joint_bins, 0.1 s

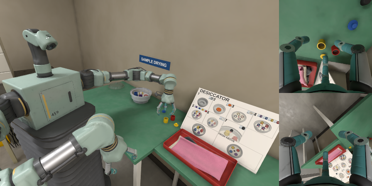R joints 86 30 -76 102 -113 97 132, 489 -30 136, -1 39 -92, -1 92 39, 80, tips 0 -48 147, 41 24 147, -42 24 147. L joints 82 63 -77 80 -134 117 91, 509 482 74, 0 0 -100, -40 92 0, 69, tips 0 36 147, 49 -28 147, -30 -18 147. Torso joints 346. Base. Camera 725 -332 616, -42 79 -44, 87 48 3

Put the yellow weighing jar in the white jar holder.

128 128 128 128 128 128 128 144 128 128 128 128 128 128 128 128 128 127 127 128 127 128 127 129 124 128 128 128 128 128 128 128 128 128 128 128 128 128
